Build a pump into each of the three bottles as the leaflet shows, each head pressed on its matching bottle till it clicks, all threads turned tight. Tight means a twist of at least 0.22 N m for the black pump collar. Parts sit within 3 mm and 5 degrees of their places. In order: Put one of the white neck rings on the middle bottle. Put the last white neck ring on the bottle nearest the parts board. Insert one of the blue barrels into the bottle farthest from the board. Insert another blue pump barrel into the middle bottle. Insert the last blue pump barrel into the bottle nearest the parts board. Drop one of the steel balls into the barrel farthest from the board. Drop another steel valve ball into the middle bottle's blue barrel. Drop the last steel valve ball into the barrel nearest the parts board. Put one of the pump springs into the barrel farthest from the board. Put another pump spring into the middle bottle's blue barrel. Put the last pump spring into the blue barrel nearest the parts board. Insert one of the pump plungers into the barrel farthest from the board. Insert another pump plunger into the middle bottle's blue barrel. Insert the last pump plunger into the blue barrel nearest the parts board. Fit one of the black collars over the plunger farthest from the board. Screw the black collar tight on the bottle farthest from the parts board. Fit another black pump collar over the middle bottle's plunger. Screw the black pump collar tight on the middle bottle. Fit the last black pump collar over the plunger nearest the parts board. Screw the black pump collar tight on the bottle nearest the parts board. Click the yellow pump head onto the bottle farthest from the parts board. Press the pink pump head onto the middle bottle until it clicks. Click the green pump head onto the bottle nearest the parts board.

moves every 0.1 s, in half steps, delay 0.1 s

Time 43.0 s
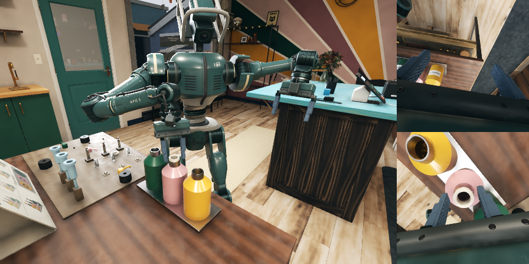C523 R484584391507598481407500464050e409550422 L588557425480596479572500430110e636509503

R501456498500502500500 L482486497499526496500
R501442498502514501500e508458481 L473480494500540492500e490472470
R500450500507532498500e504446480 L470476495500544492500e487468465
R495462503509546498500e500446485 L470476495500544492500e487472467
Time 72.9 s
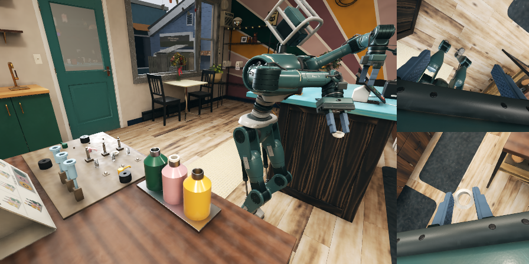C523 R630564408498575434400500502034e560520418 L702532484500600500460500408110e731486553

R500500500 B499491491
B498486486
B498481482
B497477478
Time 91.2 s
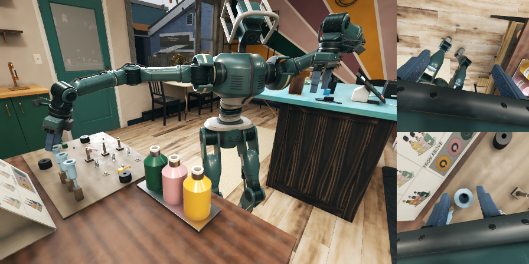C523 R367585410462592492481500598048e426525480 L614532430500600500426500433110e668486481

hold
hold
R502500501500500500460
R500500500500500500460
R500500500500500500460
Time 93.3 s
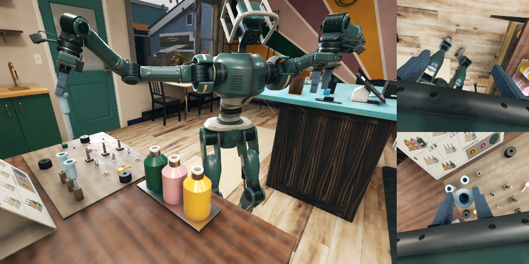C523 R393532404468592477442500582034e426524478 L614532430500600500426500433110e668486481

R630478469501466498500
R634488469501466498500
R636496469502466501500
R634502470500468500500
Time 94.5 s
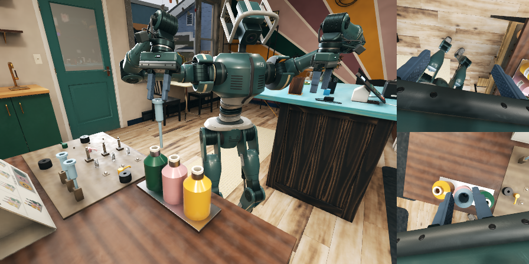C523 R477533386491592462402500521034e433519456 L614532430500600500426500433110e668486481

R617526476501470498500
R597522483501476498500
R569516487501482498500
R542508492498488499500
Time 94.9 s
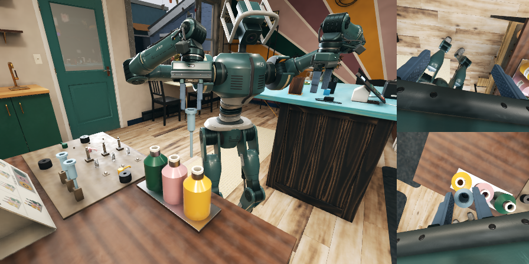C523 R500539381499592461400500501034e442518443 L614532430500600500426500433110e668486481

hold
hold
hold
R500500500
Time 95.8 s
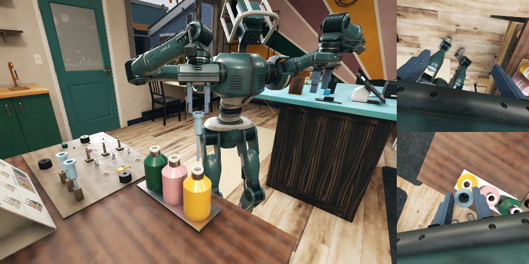C523 R503540378501592461400500498034e445519439 L614532430500600500426500433110e668486481

R497508480
R498506485
R498508491
R501516498
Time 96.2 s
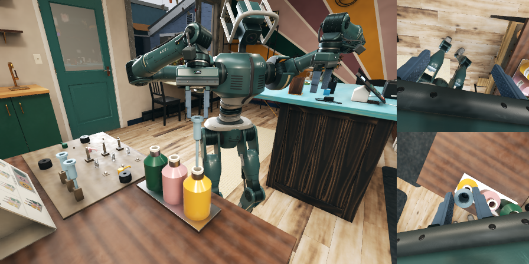C523 R503541373501592461400500498034e446519438 L614532430500600500426500433110e668486481

R500532500
R500546500e491506510
R500562500
R499572502
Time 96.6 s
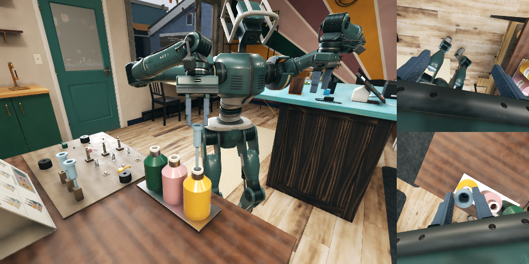C523 R503548373501592461400500498034e445521439 L614532430500600500426500433110e668486481

R498576501
R498576499
R500574500
R500572500
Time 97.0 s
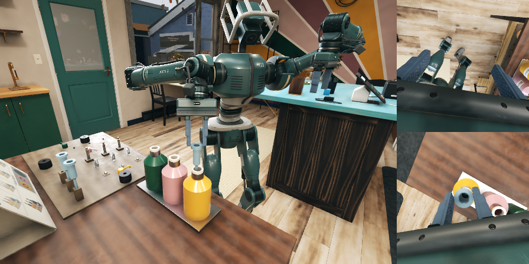C523 R503564373501592461400500498034e443525441 L614532430500600500426500433110e668486481

R498562501
R496552501
R496538501499502502500
R496524499
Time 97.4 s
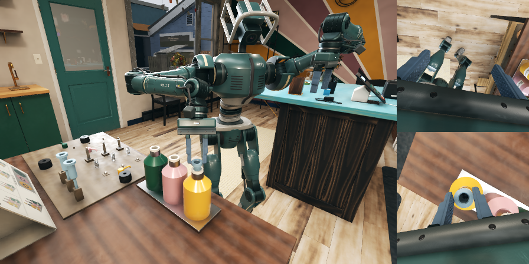C523 R503577373502592461400501497034e442529442 L614532430500600500426500433110e668486481

R496512499
hold
hold
R500500500500500500500
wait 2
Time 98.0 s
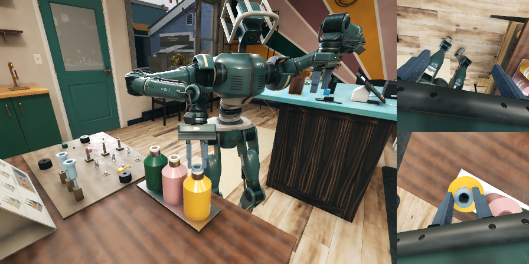C523 R503580373502592460400501498034e442530442 L614532430500600500426500433110e668486481

hold
R500500500
hold
hold
hold
R500500500500500500513
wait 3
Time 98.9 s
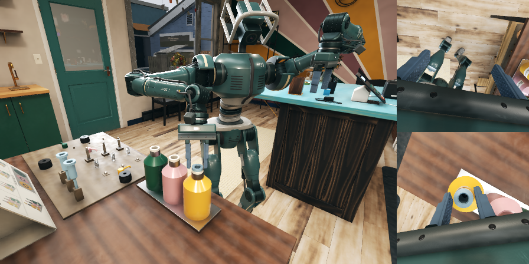C523 R503580373502592460400501498044e443530442 L614532430500600500426500433110e668486481

R500496500
R504480499502504501500
R501464498501508502500
R473460498502516501500
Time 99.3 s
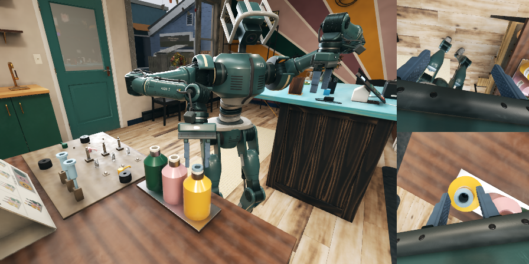C523 R504579373501592461400501499047e443529441 L614532430500600500426500433110e668486481

R435466500502526501500
R398476499502534501500
R375484501502538499500
R365492504504540499500
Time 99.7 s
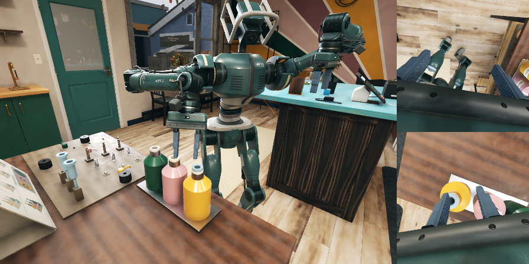C523 R491571373493592462401500517047e440527445 L614532430500600500426500433110e668486481

R364496508504540499500
R367500513502540501500
R366502517502542501500
R367504519502542499500
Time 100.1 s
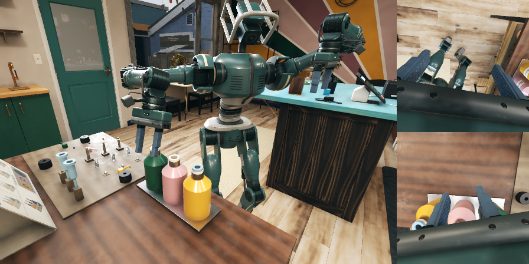C523 R462571374484593468411500545047e432526457 L614532430500600500426500433110e668486481

R368504524502540499500
R371506529502540499500
R372506531502540501500
R371508535502540501500
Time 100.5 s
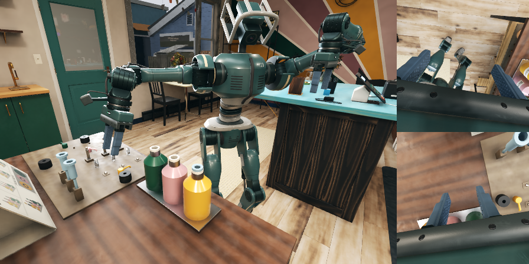C523 R434572379477594476429500570047e429525466 L614532430500600500426500433110e668486481

R374510540501540498500
R377512543501540498500
R376514545501540498500
R386516546501538498500
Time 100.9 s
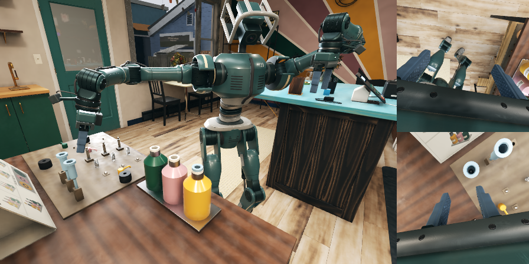C523 R406574388473595485453500588047e427523472 L614532430500600500426500433110e668486481

R399516545501536498500
R423516536502528501500
R449512525502518501500
R476508512
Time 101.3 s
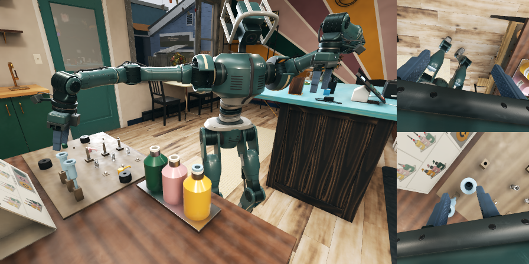C523 R385578397472596493477500597047e427524472 L614532430500600500426500433110e668486481

hold
hold
hold
hold
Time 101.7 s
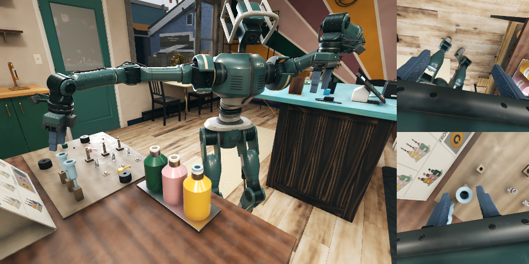C523 R381579398471596495481500598047e427524471 L614532430500600500426500433110e668486481

hold
R499498498
hold
hold
hold
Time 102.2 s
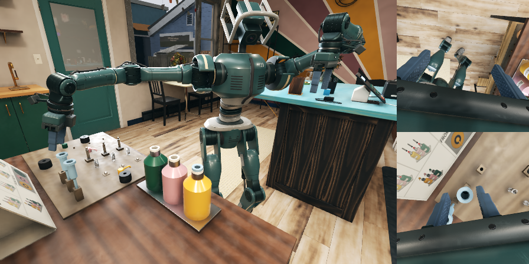C523 R381579398471596495481500598047e427524471 L614532430500600500426500433110e668486481

R502512501
R502524501
R502528501
R500526500
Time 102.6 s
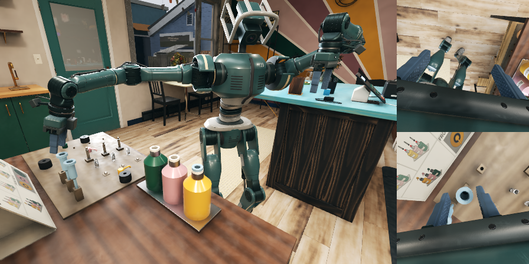C523 R382582398471596495481500598047e427524471 L614532430500600500426500433110e668486481

R500524500
R500518500
hold
hold
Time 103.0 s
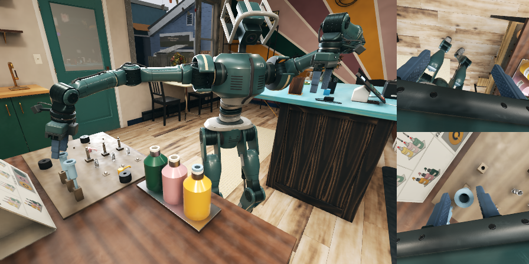C523 R382587398471596495480500598047e428524470 L614532430500600500426500433110e668486481

hold
R500500500
hold
R500502500
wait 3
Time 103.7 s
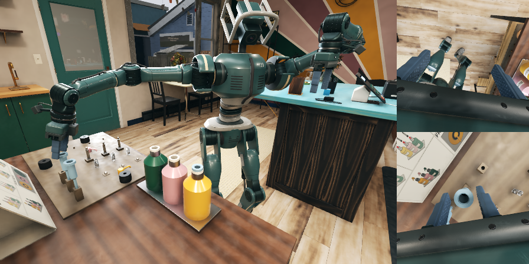C523 R382587398471596495480500598047e428524470 L614532430500600500426500433110e668486481

R500500500500500500460
R500500500500500500460
R500500500500500500460
R500500500500500500464
hold
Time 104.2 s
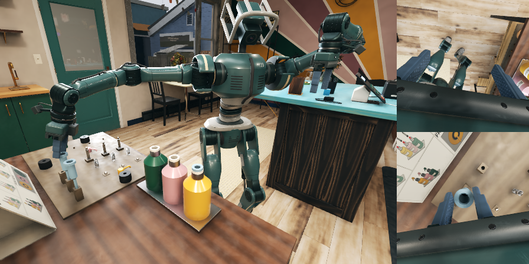C523 R382587398471596495480500598034e428524470 L614532430500600500426500433110e668486481

hold
R500488500
R500466500
R501436502
R502406501
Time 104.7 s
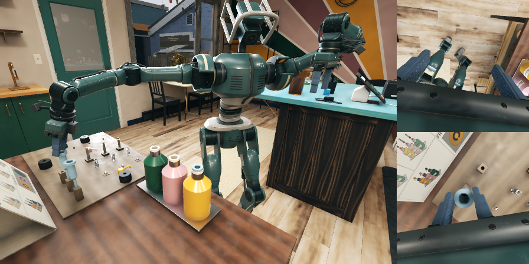C523 R382583398471596495481500598034e427524471 L614532430500600500426500433110e668486481

R517392499500490500500
R542396498500474500500
R570410497500464500500
R593424496500460500500
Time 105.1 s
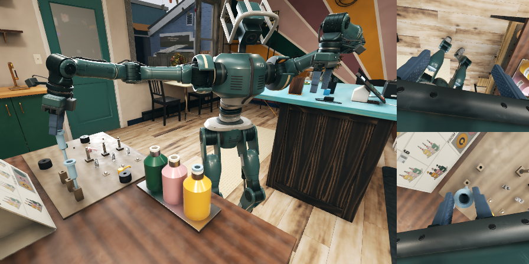C523 R386562398472596492472500596034e427522473 L614532430500600500426500433110e668486481

R608440494501460498500
R616452495501460498500
R620462496502460499500
R624468497502460499500
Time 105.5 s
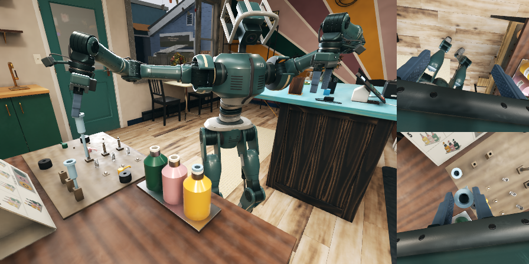C523 R407548397475595483445500584034e426521478 L614532430500600500426500433110e668486481

R626472495501460498500
R626476495501460498500
R628482496501460498500
R630486497501460498500
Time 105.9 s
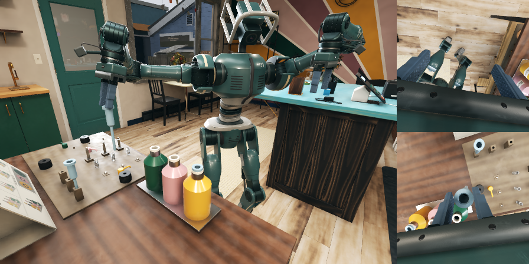C523 R433541397480595477424500565034e426521476 L614532430500600500426500433110e668486481

R630490497501460498500
R630494497501460498500
R626500495501460498500
R618506497502464499500e523500444 Le500500500
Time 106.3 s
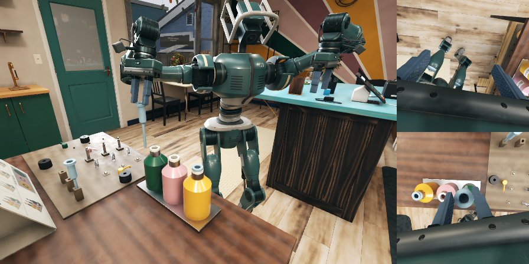C523 R461538396488595472408500540034e429523466 L614532430500600500426500433110e668486481

R596510499502470499500
R571510500501478498500
R542510500501486498500
R517504499
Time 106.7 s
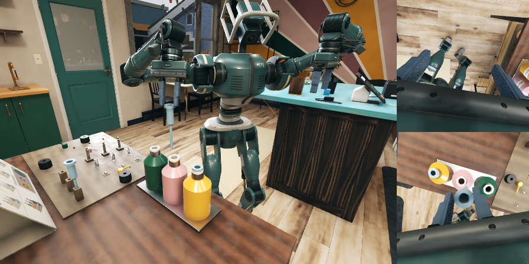C523 R482540396494596471402500518034e433523455 L614532430500600500426500433110e668486481

hold
hold
R498504487
R496508472
